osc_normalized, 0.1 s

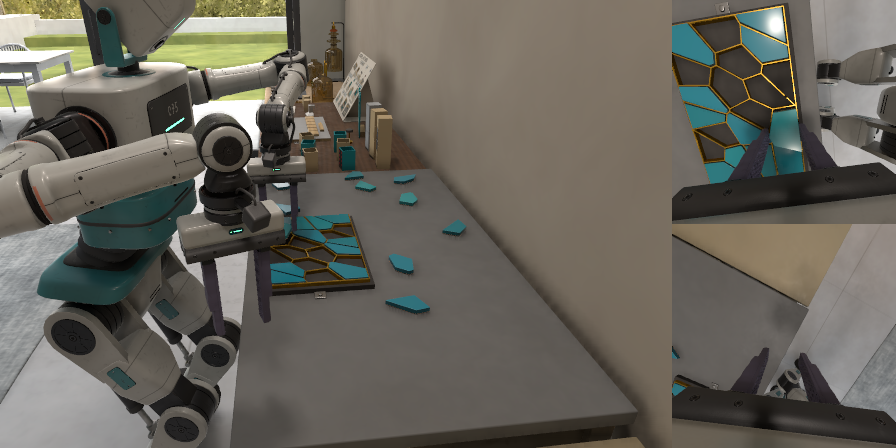R 390 -420 141, 0 0 -100, -86 -50 0, 55. L 349 47 51, 0 0 -100, -98 -20 0, 54. Base. Camera 573 -956 568, -8 89 -45, 100 9 0

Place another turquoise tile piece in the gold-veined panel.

[0.000, 0.000, 0.000, 0.000, 0.000, 0.000, 0.14, -0.003, -0.002, -0.011, 0.000, 0.000, 0.000, 0.30, 0.000, 0.000, 0.000]
